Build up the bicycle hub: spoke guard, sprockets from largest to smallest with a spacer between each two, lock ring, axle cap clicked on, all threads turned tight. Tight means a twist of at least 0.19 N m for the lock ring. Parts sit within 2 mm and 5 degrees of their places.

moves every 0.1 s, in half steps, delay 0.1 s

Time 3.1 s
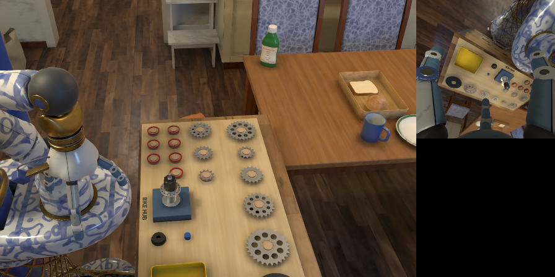C541 R446652387500600499488501599142t500418647i571541647m429541647e374615417

R524454514487510496500e524470549
R537444519483512495500e538464560
R555438524481514495500e553462568
R570440531479514494500e568460573
R589446538478512496500e584464574
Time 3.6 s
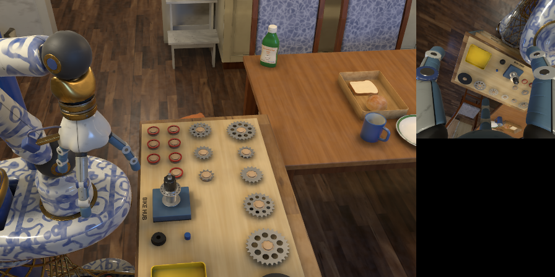C541 R454640390504599486498514599142t500418647i571541647m429541647e382607429

R609460538480512498500e606470569
R628484535484510499500e622482558
R643510527488508500500e632494544
R649538518494506501500e640508525
R649564506500506502500e639522504
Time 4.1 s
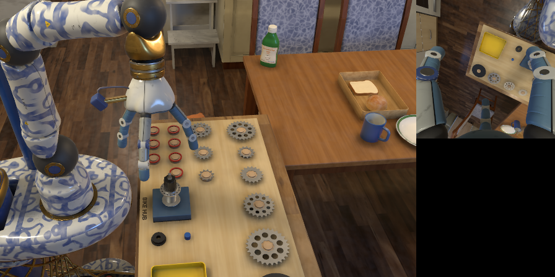C541 R484633400502596470508529595142t500418647i571541647m429541647e411601446

R645590493506506501500e635534483
R635608483512506500500e626546465
R616618474518506499500e610554450
R597618468521506498500e592558441
R579614467523508496500e574556440
